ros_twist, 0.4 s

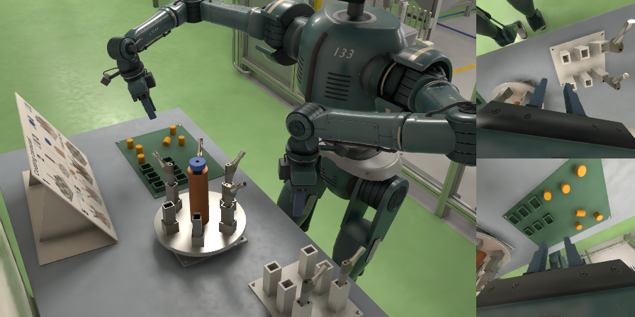R 387 -404 183, -26 14 -96, -45 -89 -1, 32. L 347 179 204, 1 0 -100, 58 81 1, 34. Base. Camera 945 751 895, -50 -65 -57, -80 60 1

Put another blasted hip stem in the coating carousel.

right_twist: {linear: {x: 0.000, y: 0.000, z: 0.000}, angular: {x: 0.00, y: 0.00, z: 0.00}}
right_gripper: {position: 0.032}
left_twist: {linear: {x: -0.046, y: 0.198, z: -0.020}, angular: {x: -0.01, y: -0.01, z: 0.66}}
left_gripper: {position: 0.034}
cmd_vel: {linear: {x: 0.000, y: 0.000}, angular: {z: 0.000}}
